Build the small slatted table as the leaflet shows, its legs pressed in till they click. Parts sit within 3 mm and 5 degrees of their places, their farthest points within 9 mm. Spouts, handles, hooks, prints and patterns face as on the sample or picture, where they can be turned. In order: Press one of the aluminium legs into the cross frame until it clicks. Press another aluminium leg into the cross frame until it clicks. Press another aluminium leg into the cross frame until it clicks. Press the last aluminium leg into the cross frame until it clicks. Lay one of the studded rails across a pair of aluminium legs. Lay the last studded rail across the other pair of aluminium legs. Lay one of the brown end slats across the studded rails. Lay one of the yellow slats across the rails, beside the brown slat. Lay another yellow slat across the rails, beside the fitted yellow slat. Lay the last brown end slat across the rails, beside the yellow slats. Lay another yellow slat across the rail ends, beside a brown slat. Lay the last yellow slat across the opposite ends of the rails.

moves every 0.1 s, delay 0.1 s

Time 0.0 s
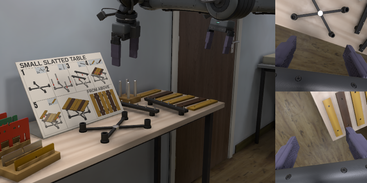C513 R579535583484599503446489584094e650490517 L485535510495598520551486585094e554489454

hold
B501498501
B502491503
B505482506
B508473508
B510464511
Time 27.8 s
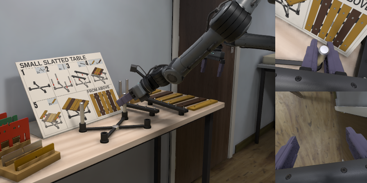C513 R594577672484599499429489569094e679532624 L476585556421557524529500596018e564503484

hold
hold
L505509499
L503503499
L502498500499500499500
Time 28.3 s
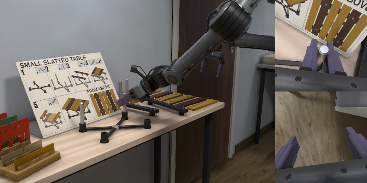C513 R594578672484599499429489569094e679532624 L476586556421556524529500596018e564503484

L501494500
hold
L498496500
hold
hold
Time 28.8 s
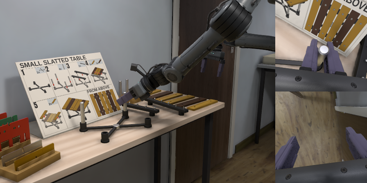C513 R594577672484599499429489569094e679533624 L476584556422557524529499596018e564502483

L499502499499500500518
L499505499
L500504500
hold
hold
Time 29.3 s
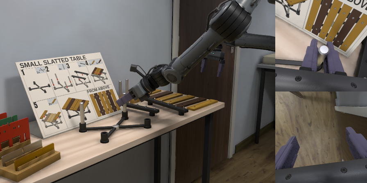C513 R594577672484599500429489569094e679532624 L476585556422557523529500596018e564503484

hold
hold
hold
L505496498
L512490496
L521482493
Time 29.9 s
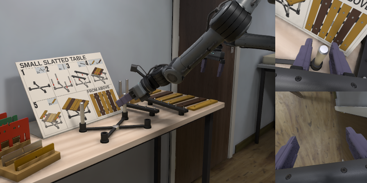C513 R594577672484599499429489569094e679532624 L477585556422558524529500596036e564502483

L527476493
L527473501500502500500
L524473512500504501500
L518475528500505501500
L511480540501506500500
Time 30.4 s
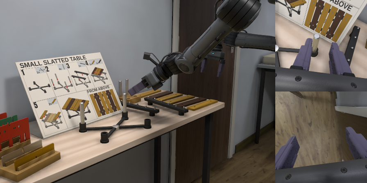C513 R594577672484599499429489569094e679532624 L490572556422557526532500595036e566494473

L502488548501506500500
L495495550500506500500
L490501550500505500500
L487504549500505500500
L487506549500505500500
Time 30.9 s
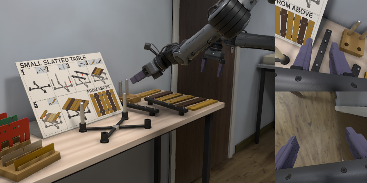C513 R594577672484599500429489569094e679532624 L490567581425557534541500591036e562501485

L486508548500506500500
L485511547500506500500
L485513545501506500500
L485515539501505500500
L486516530500504500500
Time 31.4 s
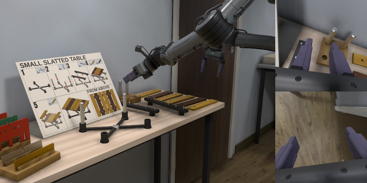C513 R594577672484599500429489569094e679532624 L482572607429557542551500586036e557509508

L489515520500503500500
L492511511
L495506504
hold
hold
